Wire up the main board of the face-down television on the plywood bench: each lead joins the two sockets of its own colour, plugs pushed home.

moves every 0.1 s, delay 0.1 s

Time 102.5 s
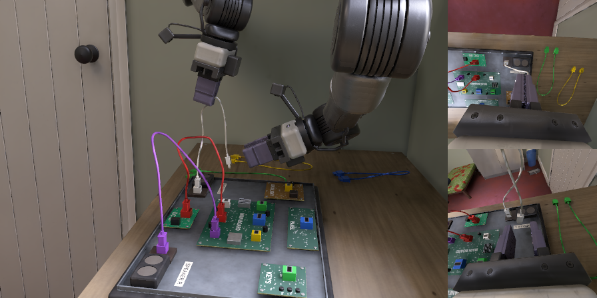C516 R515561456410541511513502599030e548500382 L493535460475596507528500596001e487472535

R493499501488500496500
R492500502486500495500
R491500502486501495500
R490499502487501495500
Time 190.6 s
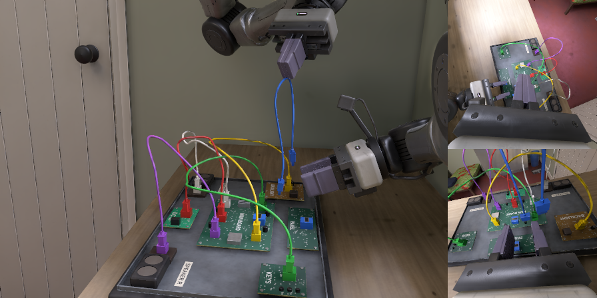C516 R536560418409538513515500599032e561510339 L527515420460568438416500554000e506500519

R484496503501498502500
R487498505500499502500
R489499506500499501500
R491501505
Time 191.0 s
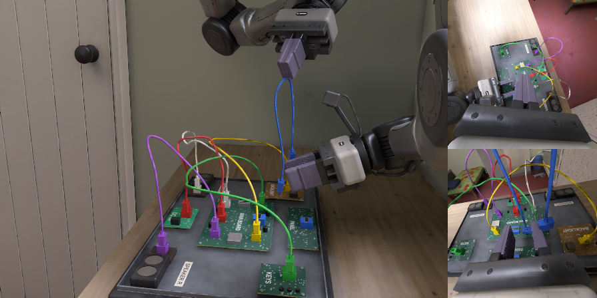C516 R530559419407535512512499599032e558510340 L527515420460568438416500554000e506500519

R493502504
R494503503
R495502502
R496501501
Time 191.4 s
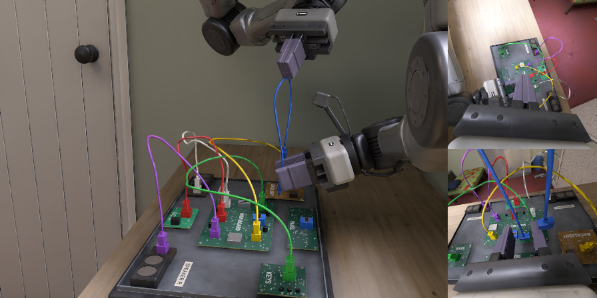C516 R526559421407535511511499599032e557511342 L527515420460568438416500554000e506500519

hold
R499500500
R499500500500500501468
hold
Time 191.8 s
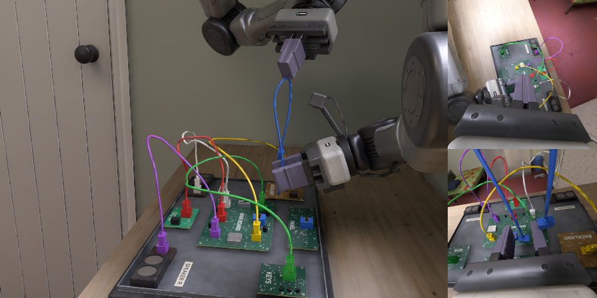C516 R525560421407535511511499599032e556511342 L527515420460568438416500554000e506500519

R500500500500500500500
hold
hold
hold
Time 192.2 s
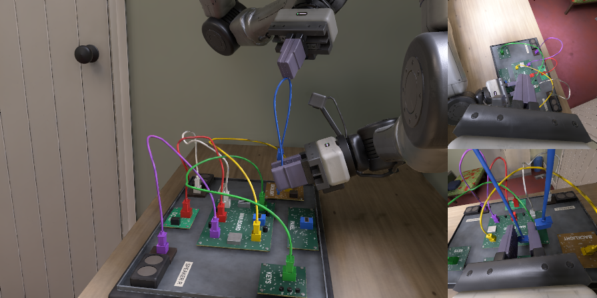C516 R525560421407535511512499599020e556511342 L527515420460568438416500554000e506500519

hold
hold
R499502497500500499500 L499503501502500499500
R496504494500501498500 L498508501503500498500
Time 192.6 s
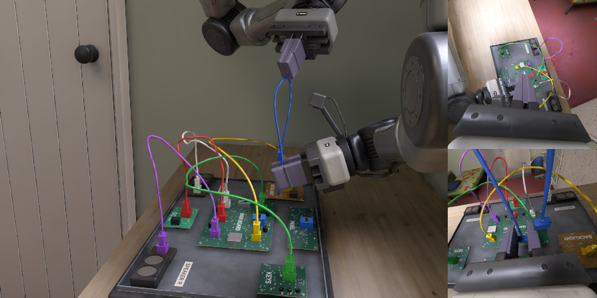C516 R525560421407535511512499599019e556511342 L527515420460568438416500554000e506500519

R493507490499502496500 L496515502505500497500
R490509487499502495500 L494521503506500496500
R487510486499502495500 L493524504507500496500
R486509488499502495500 L494524504507499496500
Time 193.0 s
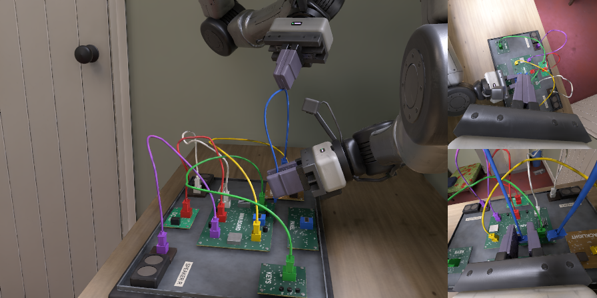C516 R522562417409540513513499599019e554509338 L526521421463574443416500555000e505500519

R487507492499502496500 L495518503506499497500
R489505497 L497511502504500498500
R493503500 L499505501
R496501501
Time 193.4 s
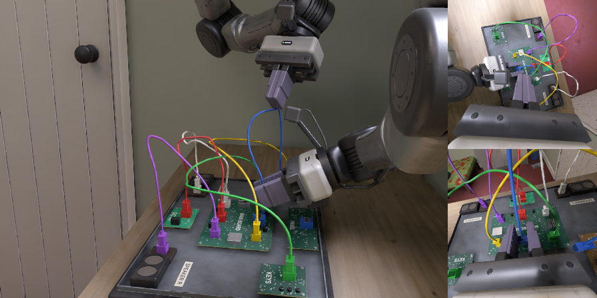C516 R517566414412544514516500599019e550507335 L523529422467580449416499554000e503501519

R498500500 L500500500500500499500
R499500500
hold
hold
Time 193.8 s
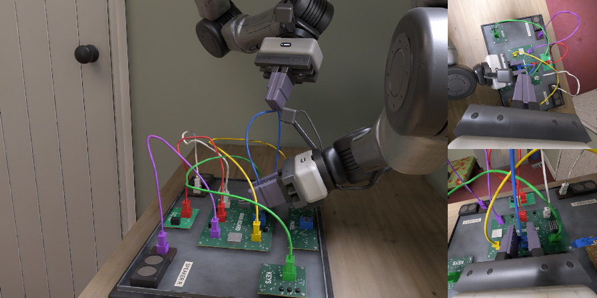C516 R516566414412544514516500599019e549507335 L523529422468580450416500554000e503501519

hold
R500501500
R500502500
R500503501
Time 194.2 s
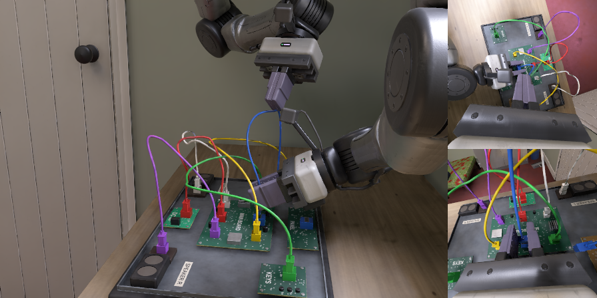C516 R516566414412544514516500599019e549508335 L523529422468580450416500554000e503501519

R500505501
R500506500
R500507500
R500508500
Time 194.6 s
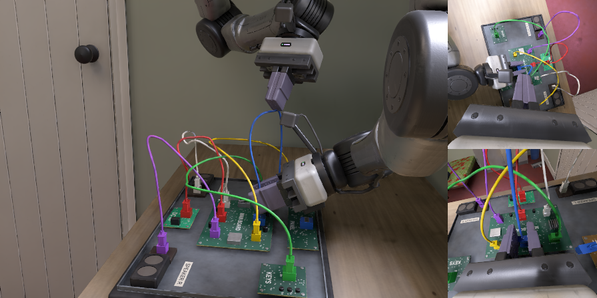C516 R516568414411544514516500599019e549508336 L524529422468580450416500554000e503501519

R500508500
R500507500
hold
hold
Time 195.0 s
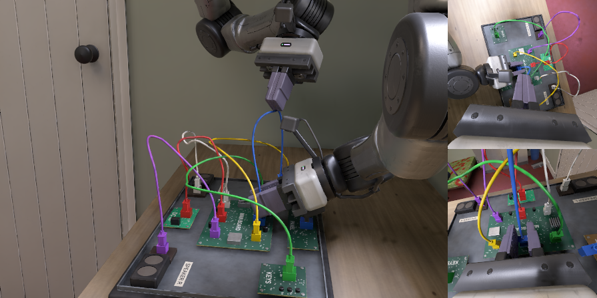C516 R516569414411544514516500599019e549508337 L523529422468580450416500554000e503501519

hold
hold
R500503500
R500500500500500500517
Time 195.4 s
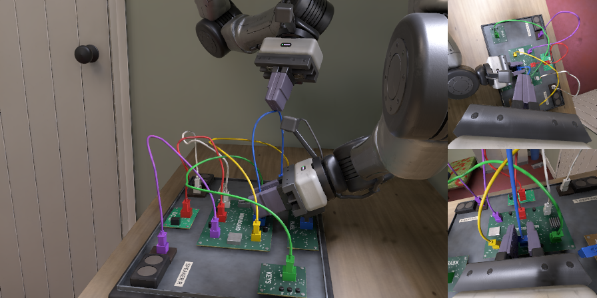C516 R516569414411544514516500599019e549508337 L523530422468580450416500554000e503501519

hold
hold
hold
hold
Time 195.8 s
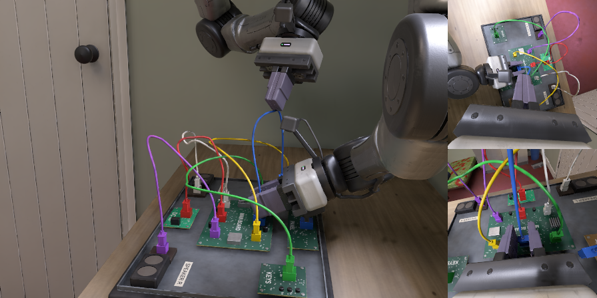C516 R516569414411544514516500599027e550508337 L523529422468580450416500554000e503501519

hold
hold
R502498500
R506497499
R513495499
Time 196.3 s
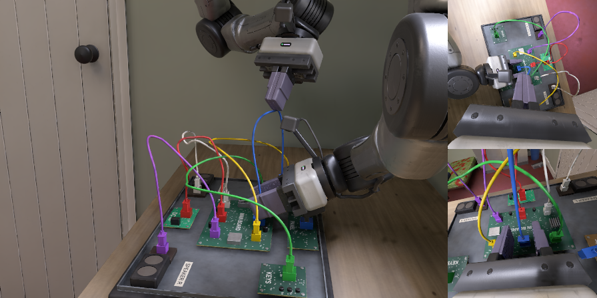C516 R516569414411543514516500599036e550508337 L523529422468580450416500554000e503501519

R521492500500499501500
R529491504500498501500
R534491509500497501500
R534492518500497502500
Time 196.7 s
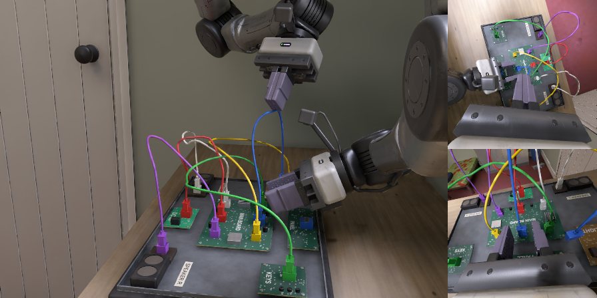C516 R524566414411543513515500599036e555508336 L523529422468580450416500554000e503501519

R532493525500496502500e518511526
R527495527501496502500
R521496526501497501500
R514497519500498501500
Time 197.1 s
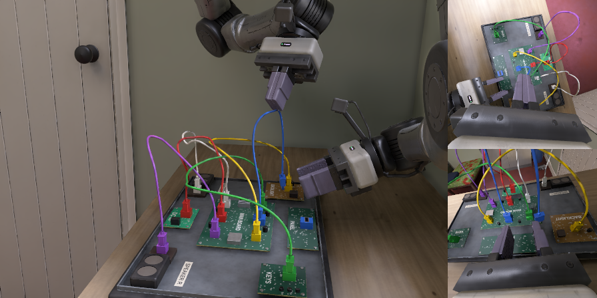C516 R537563422409541509510500600036e563513346 L523529422468580450416500554000e503501519

R508498512
R503499506
R501500501
hold
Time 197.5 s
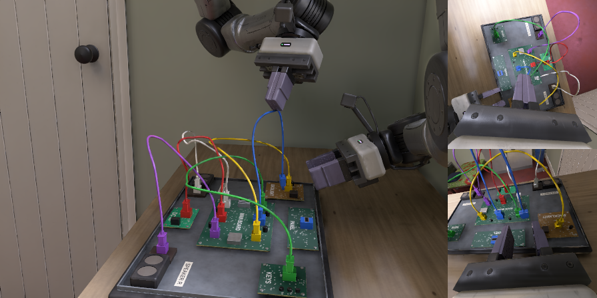C516 R542562430408540507507500600036e566515352 L523529422468580450416500554000e503501519

hold
R497500501500499499500
R493500502501499499500
R486500503502498498500
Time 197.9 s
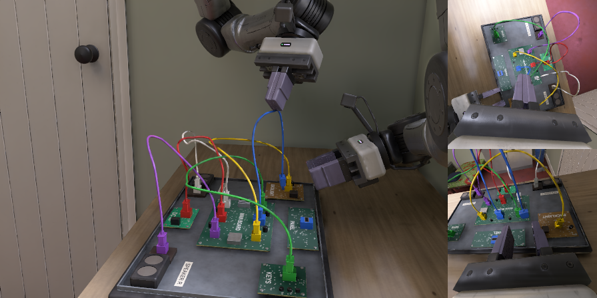C516 R542562430409540506507500600036e566515352 L523529422468580450416500554000e503501519

R480501503503498497500
R477501504503498497500
R476500504502498498500
R480500503501498498500
